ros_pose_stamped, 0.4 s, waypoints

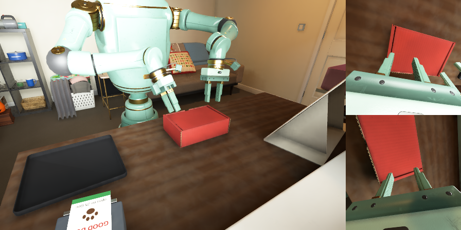R 502 -86 117, 48 17 -86, 88 -14 46, 51. L 547 79 134, 15 -16 -98, -15 -98 14, 46. Base. Camera 1007 -459 404, -72 53 -45, 59 81 0
right_pose: {position: {x: 0.5024, y: -0.0863, z: 0.1166}, orientation: {x: 0.717, y: 0.646, z: 0.241, w: 0.100}}
right_gripper: {position: 0.0512}
left_pose: {position: {x: 0.5473, y: 0.0792, z: 0.1336}, orientation: {x: 0.991, y: -0.070, z: 0.079, w: 0.077}}
left_gripper: {position: 0.0456}
base: {forward: 0.0000, left: 0.0000, turn_left: 0.000}

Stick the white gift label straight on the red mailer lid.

right_pose: {position: {x: 0.5353, y: -0.1792, z: 0.1143}, orientation: {x: 0.710, y: 0.637, z: 0.254, w: 0.161}}
right_gripper: {position: 0.0467}
left_pose: {position: {x: 0.5482, y: -0.0027, z: 0.1559}, orientation: {x: 0.989, y: -0.073, z: 0.126, w: 0.015}}
left_gripper: {position: 0.0306}
base: {forward: -0.0001, left: 0.0000, turn_left: 0.000}
